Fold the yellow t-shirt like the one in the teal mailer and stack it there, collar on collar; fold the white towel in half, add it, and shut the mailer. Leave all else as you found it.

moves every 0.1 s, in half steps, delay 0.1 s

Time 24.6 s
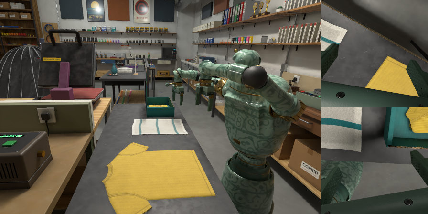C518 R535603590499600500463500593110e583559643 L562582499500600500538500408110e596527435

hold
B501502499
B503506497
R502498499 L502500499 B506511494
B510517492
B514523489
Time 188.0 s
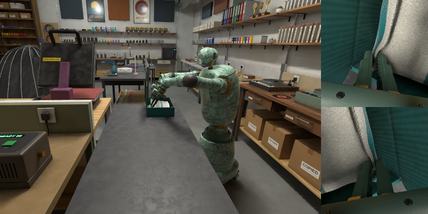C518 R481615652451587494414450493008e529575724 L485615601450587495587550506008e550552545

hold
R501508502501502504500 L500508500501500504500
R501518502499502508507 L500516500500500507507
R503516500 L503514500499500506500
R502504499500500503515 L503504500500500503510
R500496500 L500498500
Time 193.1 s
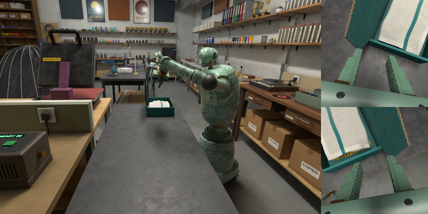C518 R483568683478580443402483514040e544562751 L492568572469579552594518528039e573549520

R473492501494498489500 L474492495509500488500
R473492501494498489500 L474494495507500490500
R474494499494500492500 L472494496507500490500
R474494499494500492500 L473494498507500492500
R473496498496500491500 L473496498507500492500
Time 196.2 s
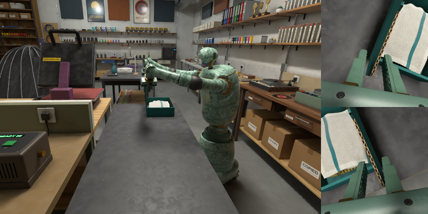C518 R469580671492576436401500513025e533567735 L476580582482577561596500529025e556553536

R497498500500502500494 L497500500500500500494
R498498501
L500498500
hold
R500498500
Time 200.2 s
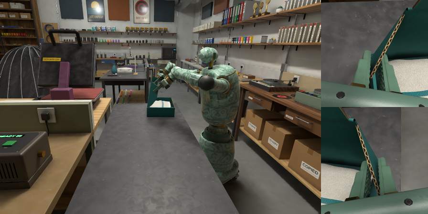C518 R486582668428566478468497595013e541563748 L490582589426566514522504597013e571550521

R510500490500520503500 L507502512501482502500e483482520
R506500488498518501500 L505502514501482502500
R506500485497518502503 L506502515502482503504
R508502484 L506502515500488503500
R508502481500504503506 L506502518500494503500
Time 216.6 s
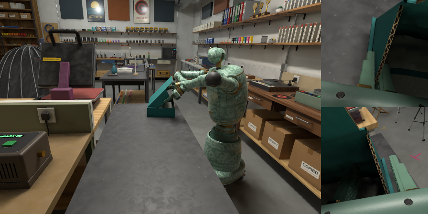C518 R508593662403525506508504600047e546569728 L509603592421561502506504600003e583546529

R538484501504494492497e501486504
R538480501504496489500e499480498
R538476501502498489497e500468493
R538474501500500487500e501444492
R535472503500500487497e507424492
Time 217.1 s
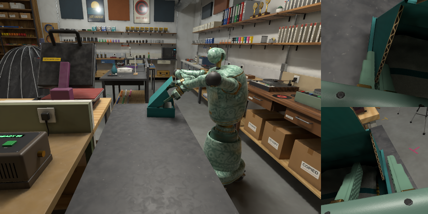C518 R518588662406533502503500600041e547564728 L509603592421561502506504600003e583546529

R527476509499502486500e513428500
R517482520500504483497e516448515
R509484536500506480500e522466536
R505486549500504477497e532474559
R497482555498502474500e537494572
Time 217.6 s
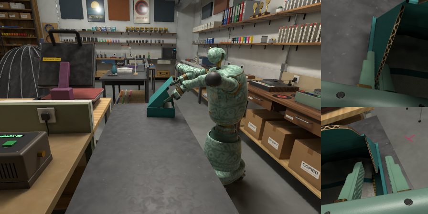C518 R524583666411546504505500600035e550549731 L509603592421561502506503600003e583546529

R491478557498500471497e539512581
R486472558499498468500e540516570
R484468552499496466500e536512558
R485462534501496464500
R488456511501496464504
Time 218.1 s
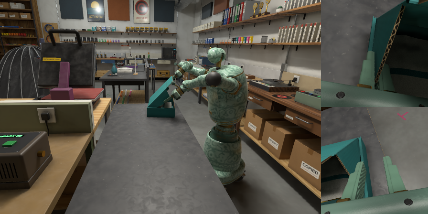C518 R522576680427568502504500600029e560551749 L509603592421561502506503600003e583546529

R492444489502494466500
R493436475501492464505
R497436462501492464500
R498442454501494464509
R499456446501496469500
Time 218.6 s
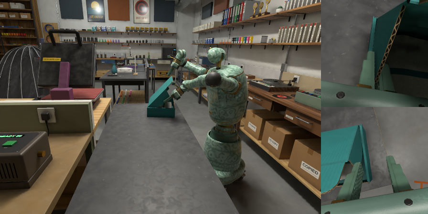C518 R519562677452588499497500600038e559540743 L509603592421561502506504600003e583546529

R500472440499500473510
R502482430500504477500e483468418
R504486419500508480510e484472409
R505492411501508482500
R505494411500508483505
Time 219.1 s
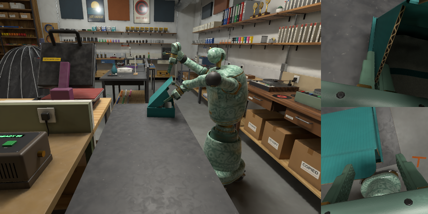C518 R520555660476597499498500600067e556529722 L509603592421561502506504600003e583546529

R504498419500506487500
R500502424498504491504
R500508427498502494500
R498512431499500496504
R500514440
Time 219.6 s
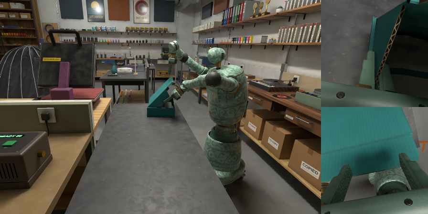C518 R520555639488599500503500600076e555525700 L509603592421561502506504600003e583546529

R499516453499500498500
R502518466e494518469
R503520478499500498500
R505524486
R506522491499500498500
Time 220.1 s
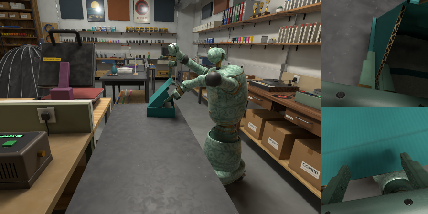C518 R520559627490599500503500600080e555529688 L509603592421561502506504600003e583546529

R505516496
hold
hold
hold
R502498499502500499500 L500500500500500500514
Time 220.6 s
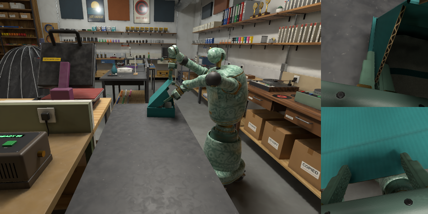C518 R520563626491600500503501600080e554531688 L509603592421561502506504600003e583546529

L500500500500500500527
R503500498
L503498500
R504500499 L513498500502500499500
R506502501 L526498501503500498500
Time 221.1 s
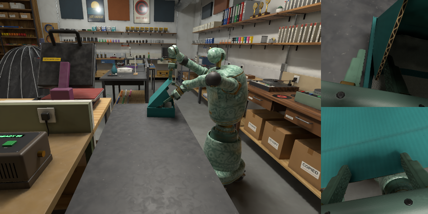C518 R521563625491600500503500600080e554530687 L510603592421561503506503600030e583546529

R506502501 L537498499504500495500
R506502501 L540496497
R506502501 L533496490501500494500
R504502499 L521496481502502493496e529494478
R504502499 L513494465501506492500
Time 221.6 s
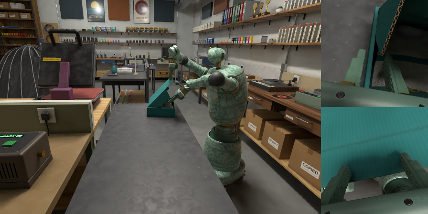C518 R522563625491600500503500600080e554530688 L518603590424565504506501600028e587545526

R504502499 L510492450500510490500
R506502501 L502488440499512488500
R506504501 L490484434498512487503
R506504501 L472480433498510487500
R506504501 L458476434499510488504
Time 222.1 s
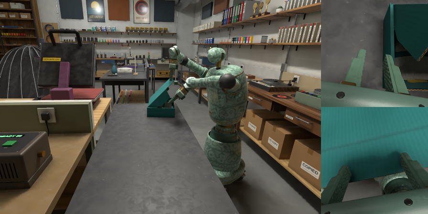C518 R522564625491600500503500600080e554531689 L518600576431572510515500599029e600547516

R508506501 L450478450499508488500e498484507
R510510500 L448480471499506488506
R514514502 L450482493496504488500
R517518502501500502500 L451484502497502490506
R520522500 L453488511497500490500
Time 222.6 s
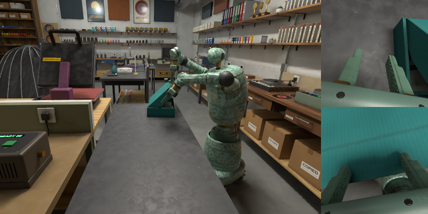C518 R525567625491600500503500600080e553531690 L504595567440579513521500598045e598543519

R523526497500500503500 L452490516498498491506
R524530499 L453488523497500492500
R526530501 L455490529497500492505
R526532501501498502500 L455492534497500492500
R528532501 L455492539498500494504
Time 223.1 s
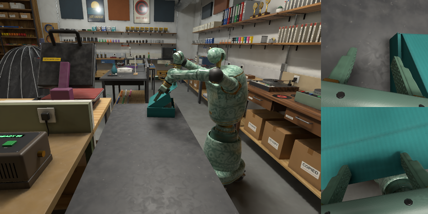C518 R530574625489599500503500600080e551533694 L492593572447584511521500598056e585540529

R528532501 L457492545498500494500
R526532501500500500500e492516509 L459494546498500494500
R517520500e492516503 L476496531
L491496512
hold
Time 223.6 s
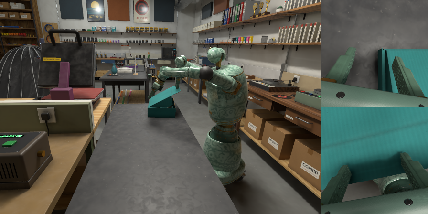C518 R536581625488599501503500600080e549537695 L482591582451587510521500598060e574540543

R503498500500500500500 L502498499
hold
hold
R508514501 L494502525500496497506
R516528501501500502500 L485506549500494497512
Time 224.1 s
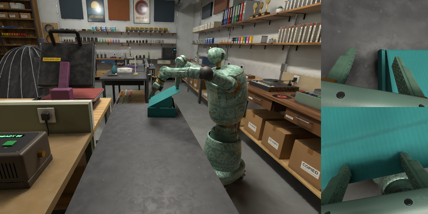C518 R536581625488599501503500600080e549537696 L482591582451587510521500598060e573540543

R520538503500500503500 L481512567499492496500
R520540503 L481512567499492496508
R520540503500498503500 L482516569499492496500
R520542503 L482520572501492494508
R518544501500498503500 L483526573500490493500
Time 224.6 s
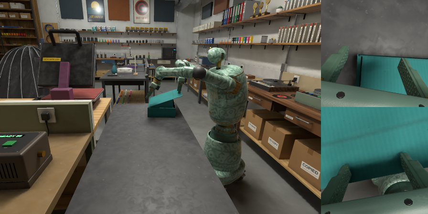C518 R541591625486599500502500600080e548541697 L477595599455589507514500599087e566541558

R518546501 L486530574498490494500
R516546501501500502500e491530494 L491534574499490496500
R513546500501500502500 L493540573500492500500
R510544500500500503500 L494546568500492500500
R507540500500500503500 L493548560500494500503
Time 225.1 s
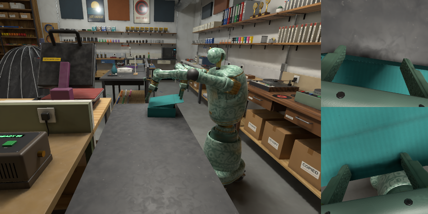C518 R544604625484599501502500600080e545547696 L474605618458591503505500600088e559548578

R506532501 L497544545500496500500
R503524500 L498540527501496502500
R503518500 L498532514
R503514500 L497528510
R503510500 L496524505
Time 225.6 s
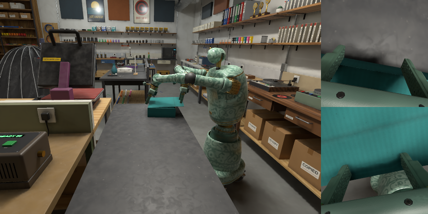C518 R545611625483599501502500600080e544552696 L472615627458591501502499600091e557556589

R501508502 L496520501
L498512501
R500502500
hold
L502498499
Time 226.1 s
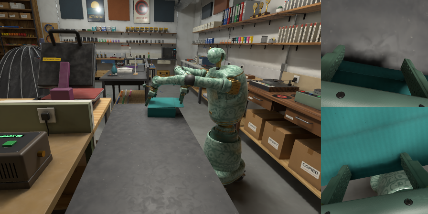C518 R545612626483599500502500600080e544553696 L472619627458591501502499600091e557560591

hold
R502508499500500503500
R503514500501500504500
R503520500501500504500
R502520499499500506500
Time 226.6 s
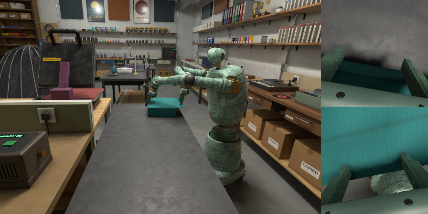C518 R545614625481598501502500600080e544554696 L472619627458591501502499600091e557559590

R502520499499500506500
R500522500500498507500e498518497
R496524501502500509500e498520494
R490526500502500509500
R487526500502500509500
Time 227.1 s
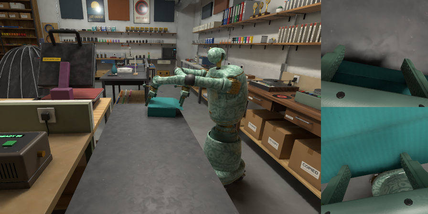C518 R544619625474597500503501600080e544557695 L472619627458591501502499600091e557559590

R488524501502498509500
R488520501502498509500
R486518501503500508500
R483514500502500506500
R483512500502500506500
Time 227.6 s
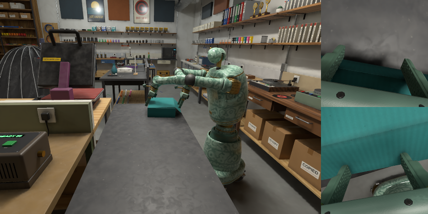C518 R541622625466594500502500600080e544559694 L472619627458591501502499600091e557559590

R484508502502500506500
R484506502501500504500
R486504501501500504500
hold
hold
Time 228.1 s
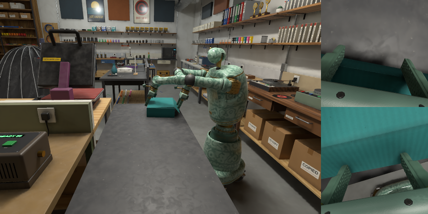C518 R540622625462593500502500600080e544559694 L471619627457590501501499600091e557560591

hold
R487502502
R482500503501500504500
R478498501502502506500 L504502502499502498500
R477494503500502507500
R478490501500500507500
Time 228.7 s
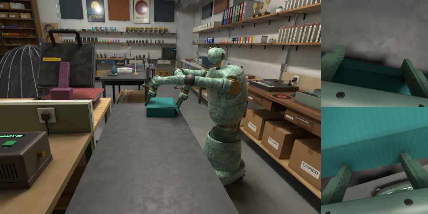C518 R538622625462592501502500600080e544559694 L471619627457590501501499600091e557560591

R480486503500500507500
R481480502500500507500
R481478502500500507500
R484476502500500507500
R486476501500500507500
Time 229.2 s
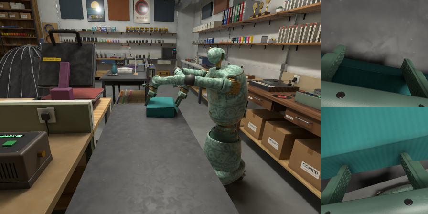C518 R536619625459591501502500600080e544557694 L471618627457590501502500600091e557560591

R486476501500500507500
R486476501500500507500
R486476501
R488478501501502504500
R493480500
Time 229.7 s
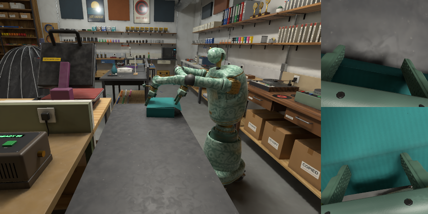C518 R533613626456590501502500600080e544553695 L471619627458591501502500600091e557559591

R497482500500500503500
R497484500500500503500
R496484501500500503500
R496484501
R497486500e500500503
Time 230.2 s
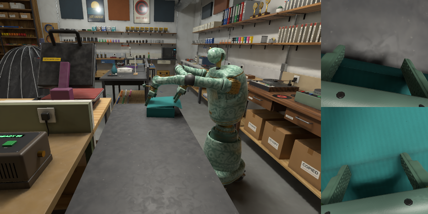C518 R532609626454589501502500600080e545550695 L471619627458591501502500600091e557559591

hold
R500498500
hold
hold
R516494498501500494500
